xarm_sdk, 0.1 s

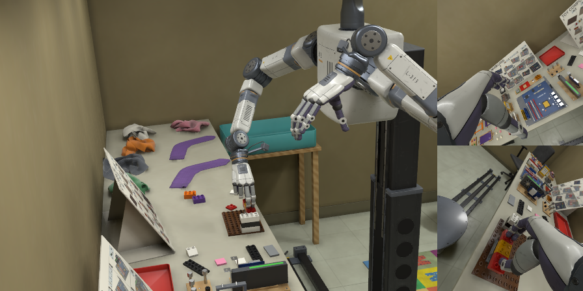R 358 -184 72, -1 2 -100, 5 100 1, 47, tips 15 16 124, 24 78 125, 6 79 125, -10 40 66, -22 39 60. L 308 451 537, 0 0 -100, -100 0 0, 96, tips 15 12 123, 21 -106 124, 4 -106 125, -13 -107 122, -28 -104 102. Base. Camera 715 1605 948, -14 -93 -34, -98 17 -7
right.set_servo_cartesian([357.8, -183.8, 72.4, 179.2, -0.4, 177.1])
right.set_gripper_position(419)
right.move_thumb(14.8, 16.3, 124.2)
right.move_index(23.7, 78.4, 125.4)
right.move_middle(6.0, 78.8, 125.0)
right.move_ring(-10.0, 40.3, 66.1)
right.move_little(-21.6, 39.0, 59.6)
left.set_servo_cartesian([308.0, 450.9, 537.2, -179.8, 0.0, -90.0])
left.set_gripper_position(850)
left.move_thumb(15.0, 12.0, 123.1)
left.move_index(21.1, -105.7, 124.2)
left.move_middle(4.0, -106.2, 125.3)
left.move_ring(-12.6, -106.9, 121.5)
left.move_little(-28.1, -104.4, 102.2)
base.move(0.0, 0.0, 0.0)

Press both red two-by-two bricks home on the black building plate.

right.set_servo_cartesian([357.9, -181.0, 78.4, 179.3, -0.8, 177.4])
right.set_gripper_position(428)
right.move_thumb(12.4, 19.4, 124.0)
right.move_index(24.7, 82.5, 125.7)
right.move_middle(6.1, 82.1, 126.3)
right.move_ring(-10.0, 40.4, 66.3)
right.move_little(-21.1, 39.1, 59.4)
left.set_servo_cartesian([310.6, 450.6, 536.9, -180.0, 0.0, -90.0])
base.move(0.0, -0.2, 0.0)
